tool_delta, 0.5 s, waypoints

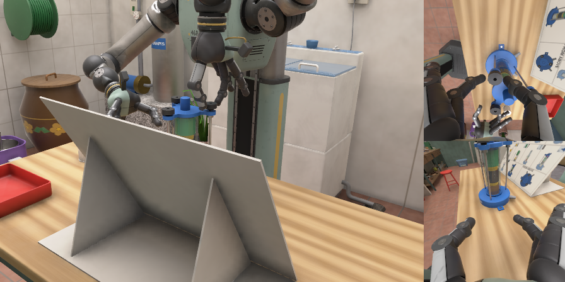R -179 344 1019, 57 35 -74, -79 0 -61, 70, tips 0 -45 145, 23 101 130, 0 43 147, -23 102 129. L 3 227 850, 1 100 0, -66 0 -75, 31, tips 0 25 145, 23 -95 135, 0 -24 146, -23 -98 133. Camera 438, 1 35 94, 100 -2 0

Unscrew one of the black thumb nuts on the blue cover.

R500500500t500500500i500502499m500500500r500500500 L500500500500500621502t500501500i500493495m500500500r500496496
